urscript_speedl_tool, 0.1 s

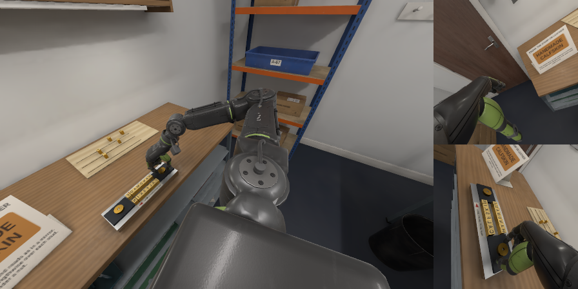R -233 489 383, 2 100 1, -96 2 -28, 20, tips 15 23 124, 15 71 125, 6 43 68, -10 40 61, -22 40 52. L -429 193 -301, 0 100 0, 94 0 -34, 96, tips 15 12 123, 21 -106 124, 4 -106 125, -13 -107 122, -28 -104 102. Base. Head -70 42. Camera 537, 0 67 74, 100 0 0

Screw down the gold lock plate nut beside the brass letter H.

speedl(in_tool([0.000, 0.000, 0.000, -0.03, -0.04, -1.53]), a=5) # right
rq_move(200) # right
set_thumb([0.000, 0.000, 0.000]) # right
set_index([0.000, 0.000, 0.000]) # right
set_middle([0.000, 0.000, 0.000]) # right
set_ring([0.001, -0.002, 0.011]) # right
set_little([0.000, 0.000, 0.000]) # right
speedl(in_tool([0.000, 0.000, 0.000, 0.00, 0.00, 0.00]), a=5) # left
rq_move(0) # left
set_thumb([0.000, 0.000, 0.000]) # left
set_index([0.000, 0.000, 0.000]) # left
set_middle([0.000, 0.000, 0.000]) # left
set_ring([0.000, 0.000, 0.000]) # left
set_little([0.000, 0.000, 0.000]) # left
set_base([0.000, 0.000, 0.00])
set_head([0.00, 0.00])
